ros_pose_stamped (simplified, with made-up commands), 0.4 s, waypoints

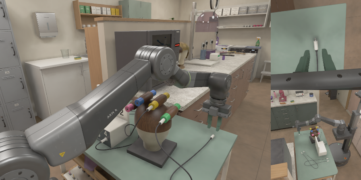R 795 -164 883, 0 0 -100, -2 -100 0, 28. Base. Camera 37 -359 1327, 70 63 -34, 67 -75 -3
pose: {position: {x: 0.7946, y: -0.1642, z: 0.8831}, orientation: {x: -1.000, y: 0.012, z: -0.001, w: 0.002}}
gripper: {position: 0.0281}
base: {forward: 0.0000, left: 0.0000, turn_left: 0.000}

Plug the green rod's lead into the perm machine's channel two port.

pose: {position: {x: 0.7945, y: -0.1648, z: 0.8328}, orientation: {x: -1.000, y: 0.012, z: -0.001, w: 0.002}}
base: {forward: -0.0001, left: 0.0000, turn_left: 0.000}
